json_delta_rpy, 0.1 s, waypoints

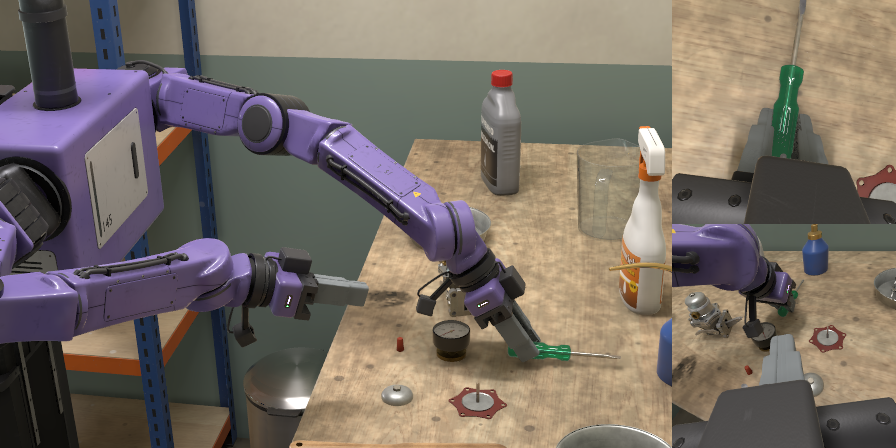R 515 -152 159, 84 45 -31, 47 -88 0, 0. L 734 -30 25, 55 0 -83, -1 -100 0, 22. Camera 789 -1416 878, -21 88 -43, 98 21 -4

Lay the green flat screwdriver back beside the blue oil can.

{"right": {"position": {"x": -0.6, "y": -0.3, "z": 0.3}, "rotation": {"roll": 0.2, "pitch": 0.0, "yaw": -0.1}}, "left": {"position": {"x": -0.4, "y": 0.1, "z": -3.2}, "rotation": {"roll": -0.1, "pitch": -0.1, "yaw": 0.1}, "grip": 0.00}}
